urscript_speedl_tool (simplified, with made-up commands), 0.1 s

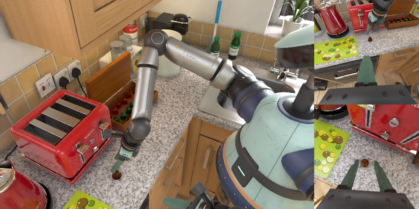R -149 780 534, -43 90 5, 13 1 99, 46. L 36 704 350, -66 57 49, 60 0 80, 0. Camera 853, 0 67 74, 100 -1 0

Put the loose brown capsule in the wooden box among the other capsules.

right: speedl(in_tool([-0.005, -0.003, 0.018, 0.00, 0.00, 0.00]), a=5)
right: rq_move(110)
left: speedl(in_tool([0.000, 0.000, 0.000, 0.00, 0.00, 0.00]), a=5)
left: rq_move(254)
